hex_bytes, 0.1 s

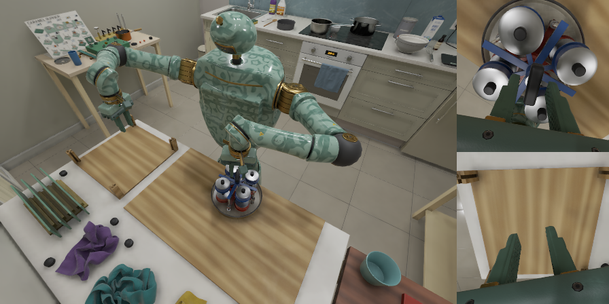R -408 534 632, 0 100 0, -39 0 -92, 32. L 37 602 445, 0 100 0, -99 0 14, 33. Base. Camera 773, 0 74 68, 100 0 0

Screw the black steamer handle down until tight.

800800800800800800B578038017F7800800800B43800800800
